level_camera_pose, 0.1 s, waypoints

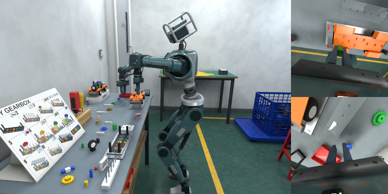R -207 438 1664, 0 100 0, -74 0 -67, 20. L -62 371 1455, 0 100 0, 19 0 98, 15. Base. Camera 1298, 0 27 96, 100 1 0
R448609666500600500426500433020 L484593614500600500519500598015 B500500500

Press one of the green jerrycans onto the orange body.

R448609666500600500427500432020 L484596617500600501512499599000 B500499500
